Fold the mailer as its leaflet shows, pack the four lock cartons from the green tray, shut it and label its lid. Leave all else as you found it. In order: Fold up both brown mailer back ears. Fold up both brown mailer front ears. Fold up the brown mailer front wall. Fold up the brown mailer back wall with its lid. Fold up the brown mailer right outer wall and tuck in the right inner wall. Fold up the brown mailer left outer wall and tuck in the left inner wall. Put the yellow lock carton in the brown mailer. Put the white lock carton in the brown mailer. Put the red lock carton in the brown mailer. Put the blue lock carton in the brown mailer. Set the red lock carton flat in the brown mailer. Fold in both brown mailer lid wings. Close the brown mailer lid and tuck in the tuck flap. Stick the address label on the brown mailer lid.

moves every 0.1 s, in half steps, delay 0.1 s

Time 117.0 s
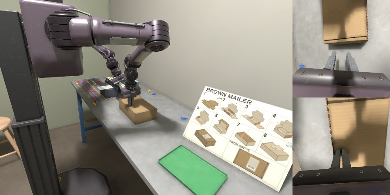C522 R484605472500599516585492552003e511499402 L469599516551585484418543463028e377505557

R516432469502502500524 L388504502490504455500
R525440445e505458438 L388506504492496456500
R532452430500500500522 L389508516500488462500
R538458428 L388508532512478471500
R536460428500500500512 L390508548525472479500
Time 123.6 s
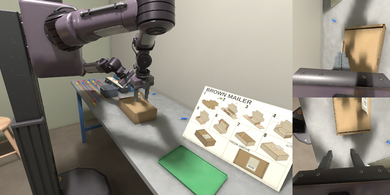C522 R501579438500599517585491551050e506485357 L496580478569571514438568461000e389562524

L496514498
L490530495
L477540487
L467544480
L469544484
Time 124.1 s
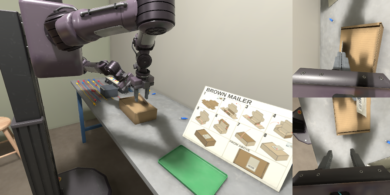C522 R501579438500599517585491551050e506485357 L494586476569571514438568461000e390558530

L477540489
L483538491
L488534495
L494526496
L496518498
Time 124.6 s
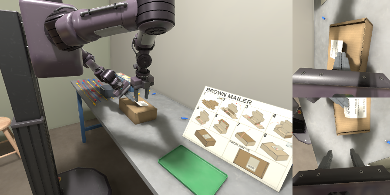C522 R501579438500599517585491551050e506485357 L489597474569571514438568461000e396549537

L496510498e516486507
Le529470516
Le533464516
Le533466512
Le535466510
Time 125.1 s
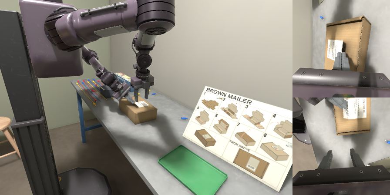C522 R501579438500599517585491551050e506485357 L489600474569571514438568461000e403543540

L498500498e536466506
Le538464504
Le542462502
Le546458500
Le546456494
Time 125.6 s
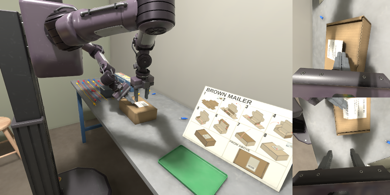C522 R501579438500599517585491551050e506485357 L489600474569571515438568461000e414533542

Le552450491
Le553448485
L498498498500500500528e543458486
L500496500
hold
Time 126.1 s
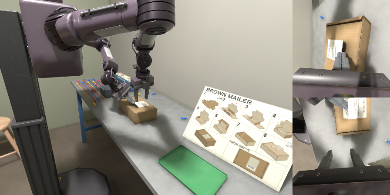C522 R501579438500599517585491551050e506485357 L489600474569571515438568461000e426521538

L498496500
L496494498
L492492498
L486486497
L478478495e492508506
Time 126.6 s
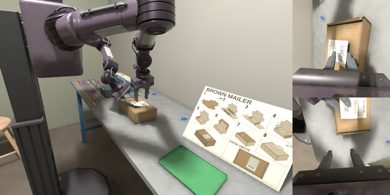C522 R501579438500599517585491551050e506485357 L489599473569571514438568461028e426520539

L484482497497500510500e490520501
L500498502492498529500e495534490
L510512507486494541500e513520481
L514514507486494545500e531494478
L514512507487494547500e541470480
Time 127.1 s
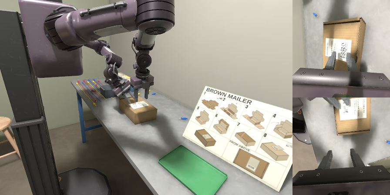C522 R501579438500599517585491551050e506485357 L487598473554583510427553456028e425526537

L512512507487494547500e545454478
L512512505485496547500e545450474
L512512505484496545500e546454465
L508516506488496535500e538466466
L502526502495498516500e521484479
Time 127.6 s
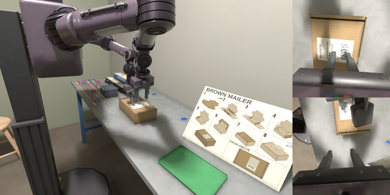C522 R501579438500599517585491551050e506485357 L492602475513599500415511448028e437515530

L498526500
L494514500
L496500500
L498488502
L515482511
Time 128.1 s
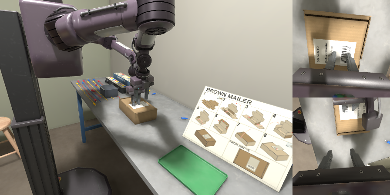C522 R501579438500599517585491551050e506485357 L493605476506600498415503447028e440513527

L542488528
L544500530
L523512517
L504516504
L498510500
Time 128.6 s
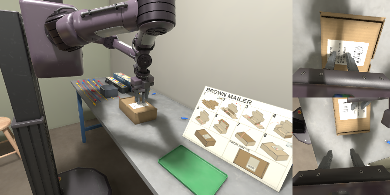C522 R501579438500599517585491551050e506485357 L500605481505600497415503447028e441512525

L490486507500500496513
L479448519500500492500
L466430540501498486522
L445444561503496478500e422468582
L432460574504496472512
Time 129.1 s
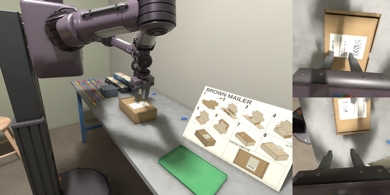C522 R501579437500599517585491551050e506485357 L497596485511599498416509447048e435508533

L428466578504496470500
L430468576502498472500
L432466574502498472500
L447474557503496478500
L473488525
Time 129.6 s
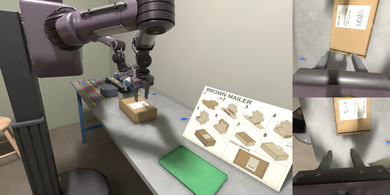C522 R501579438500599517585491551050e506485357 L479586506538592502423533445060e400504555

hold
hold
hold
hold
hold
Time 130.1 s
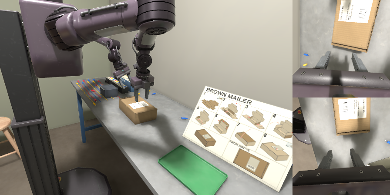C522 R501579438500599517585491551050e506485357 L476585509542591503425536444060e393504556

L496498500
hold
hold
hold
L498500500
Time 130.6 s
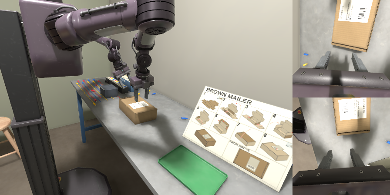C522 R501579438500599517585491551050e506485357 L475585509542591503425536444060e393504556

hold
hold
hold
hold
hold
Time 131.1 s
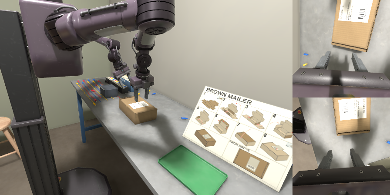C522 R501579438500599517585491551050e506485357 L475585510542591503425536444060e393504556

hold
hold
hold
hold
hold
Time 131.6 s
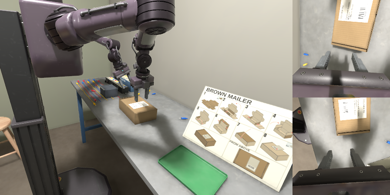C522 R501579438500599517585491551050e506485357 L475585510542591503425536444060e393504556

done
